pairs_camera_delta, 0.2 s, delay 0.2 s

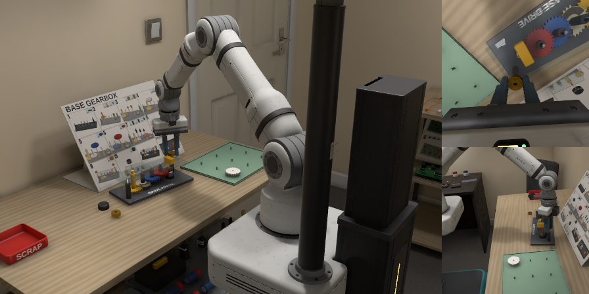R -169 18 1731, 1 93 37, -96 12 -27, 25. Base. Camera 1511, 0 -93 -37

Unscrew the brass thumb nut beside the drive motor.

position x=+0 y=-2 z=-1 rotation rx=+0.0 ry=+0.1 rz=+0.0 grip=+10 | base forward=+0 left=+0 turn_left=+0.0
